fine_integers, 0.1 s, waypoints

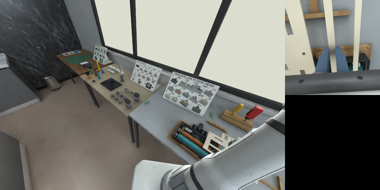R 256 -334 87, 0 -1 -100, -82 57 0, 12. Base. Camera 7 160 735, 74 9 -66, 12 -99 0
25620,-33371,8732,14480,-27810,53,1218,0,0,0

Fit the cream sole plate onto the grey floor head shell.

28286,-28820,9215,14516,-27860,25,0,69,0,-1
